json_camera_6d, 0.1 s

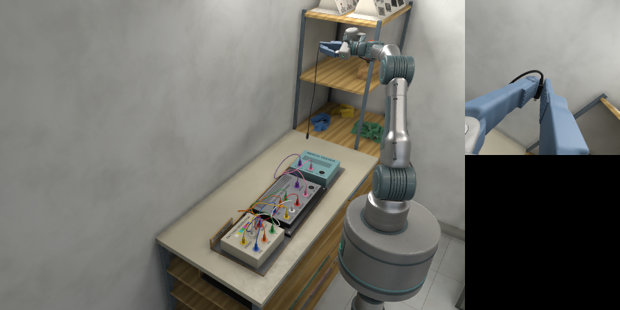R 429 -524 1888, -85 -22 48, 46 -76 47, 9. Base. Camera 1325, -2 -83 -55
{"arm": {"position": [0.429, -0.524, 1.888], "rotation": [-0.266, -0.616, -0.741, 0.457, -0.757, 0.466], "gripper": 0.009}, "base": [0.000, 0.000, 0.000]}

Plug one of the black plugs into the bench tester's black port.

{"arm": {"position": [0.467, -0.528, 1.947], "rotation": [-0.244, -0.641, -0.727, 0.505, -0.724, 0.469], "gripper": 0.006}, "base": [0.000, 0.000, 0.000]}
